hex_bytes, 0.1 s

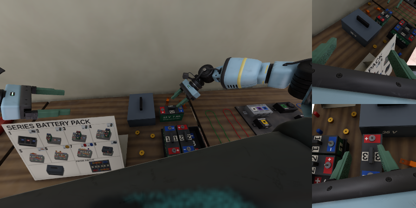R 114 436 401, -66 72 -21, -32 -1 95, 56. L -340 279 256, 64 57 51, 62 1 -79, 110. Base. Camera 614, 0 75 66, 100 0 0

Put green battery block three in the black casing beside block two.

7D383982F76A80A8997E2800800800800800800000800800800
